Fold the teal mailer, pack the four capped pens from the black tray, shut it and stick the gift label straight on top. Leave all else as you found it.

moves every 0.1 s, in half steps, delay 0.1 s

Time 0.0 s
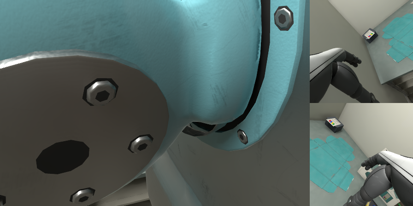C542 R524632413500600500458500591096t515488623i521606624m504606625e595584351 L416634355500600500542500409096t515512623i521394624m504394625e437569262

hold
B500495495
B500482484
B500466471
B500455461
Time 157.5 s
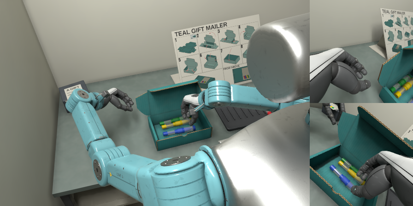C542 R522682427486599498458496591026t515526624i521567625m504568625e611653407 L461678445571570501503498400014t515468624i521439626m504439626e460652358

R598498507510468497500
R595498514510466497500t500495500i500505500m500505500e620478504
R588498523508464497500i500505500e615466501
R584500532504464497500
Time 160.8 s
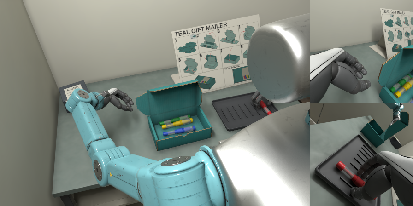C542 R600701462495600504402496480033t515523624i521571625m504571625e655639406 L461678445571570501503498400014t515468624i521439626m504439626e460652358

Rt500505500i500496500m500495500
Rt500499500i500496500m500495500
Ri500496500m500495500
Ri500496500m500494500
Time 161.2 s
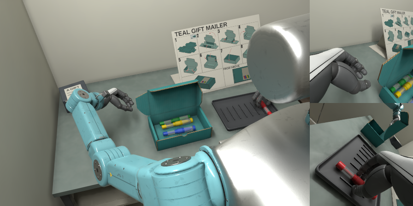C542 R600701462495600504402496480024t515526625i521566625m504564626e655639406 L461678445571570501503498400014t515468624i521439626m504439626e460652358

Ri500496500m500494500
Ri500496500m500499499
Ri500496500
Ri500495500
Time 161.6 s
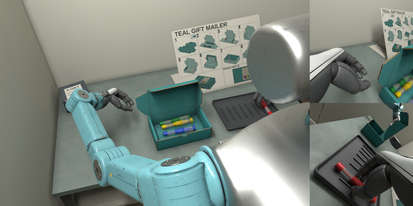C542 R600701462495600504402496480021t515525625i521561625m504560625e655639406 L461678445571570501503498400014t515468624i521439626m504439626e460652358

Ri500495500
Ri500495500
Rt501506499i500498499
Rt501513497i500495497m500498499
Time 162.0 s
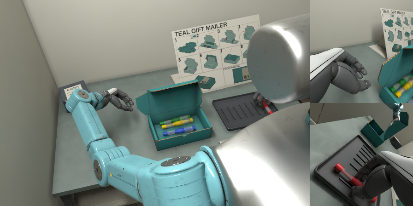C542 R600701462495600504402496480020t515524625i521557626m504561625e655639406 L461678445571570501503498400014t515468624i521439626m504439626e460652358

Rt502519495i499492496m500496498
Rt502518495i499489496m500495498
Ri499488496
hold
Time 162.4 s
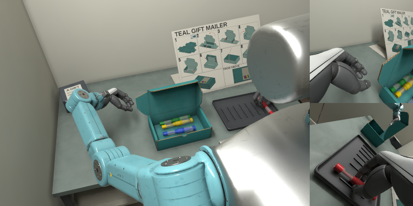C542 R600701462495600504402496480016t514528624i521558625m504560624e655639406 L461678445571570501503498400014t515468624i521439626m504439626e460652358

Rm500496499
hold
hold
R500466500498510498500
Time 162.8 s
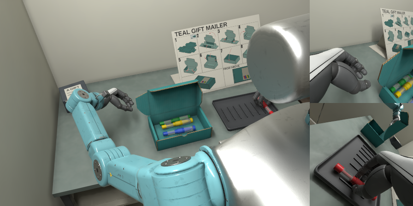C542 R600701462495600504402496480016t514528624i521558625m504560624e655639406 L461678445571570501503498400014t515468624i521439626m504439626e460652358

R498434500496520499500
R489420496496528499500
R476430488494530499500
R456448476494534501500
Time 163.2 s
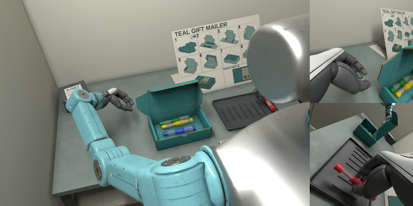C542 R599688461497600502400497495016t514528624i521558625m504560624e661633404 L462678445571570501503498400014t515468624i521439626m504439626e460652358

R438472467496536503500
R425488459497538505500e511492494
R420494456497538505500
R416496454497538507500
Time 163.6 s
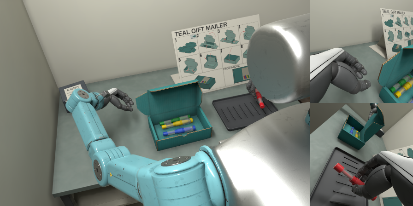C542 R585683453496600500402496521016t514528624i521558625m504560624e664631403 L461678445571570501503498400014t515468624i521439626m504439626e460652358

R414498453497538507500
R416498452497540505500
R416498452497540505500
R416498454499540504500
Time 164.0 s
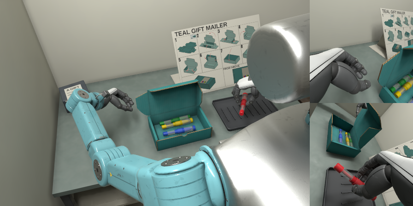C542 R568682443493600500412494547016t514528624i521558625m504560624e658635406 L462678445571570501503498400014t515468624i521439626m504439626e460652358

R416498456499540504500
R416498456499540506500
R416496456497538507500
R413496461497538505500
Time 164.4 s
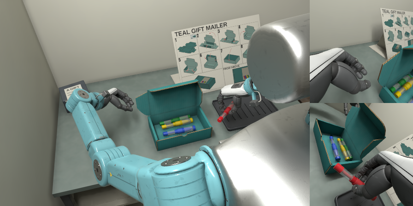C542 R550682434490599501429492570016t514528624i521558625m504560624e642645409 L461678445571570501503498400014t515468624i521439626m504439626e460652358

R410498465494538503500
R405500474490538502500e378522507
R400498481488536502500
R401500485486536502500
